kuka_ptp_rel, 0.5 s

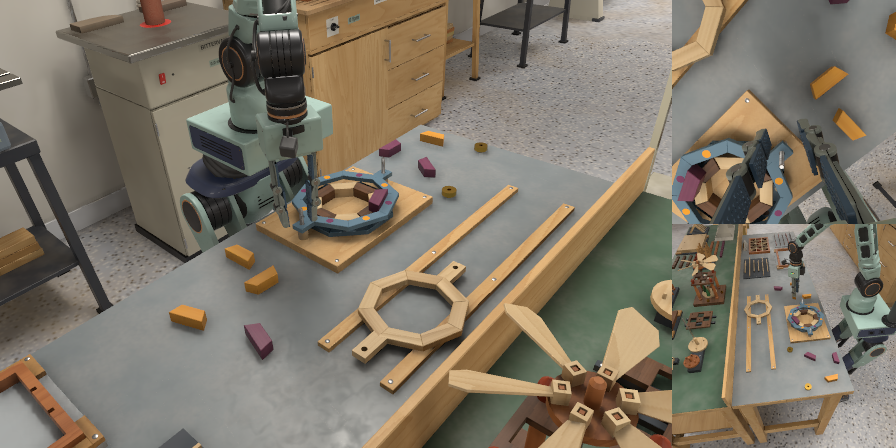R joints 0 15 -34 122 11 46 -14, 362 -197 115, 0 0 -100, -46 -89 0, 38. Torso joints 359. Base. Camera 1014 -745 662, -59 58 -56, 73 69 -5

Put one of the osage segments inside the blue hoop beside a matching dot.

PTP_REL {A1 23.08, A2 10.62, A3 7.03, A4 -12.97, A5 3.40, A6 3.05, A7 -46.91}
